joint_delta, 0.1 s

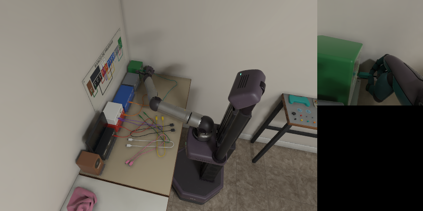R joints 12 86 -71 54 14 16 94, 624 -582 29, 40 -50 -77, -22 -87 45, 0, tips 16 40 103, 19 53 107, 7 45 63, -10 43 56, -22 42 51. Torso joints 586. Base. Camera 195 730 1220, 15 -61 -78, -97 -23 0

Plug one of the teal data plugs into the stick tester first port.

R501507492481501520509500t503510495i502488493m500500500r500500500l500500500
